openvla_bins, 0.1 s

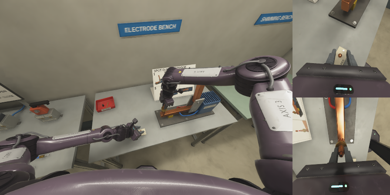R 134 64 710, 1 63 78, 29 74 -61, 19. L -41 238 719, 50 18 84, 62 60 -50, 34. Base. Head 2 50. Camera 765, 0 -64 -77

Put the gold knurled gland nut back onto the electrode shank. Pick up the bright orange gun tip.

128 125 126 128 128 128 2 128 128 129 128 128 128 79 128 128 128 128 128
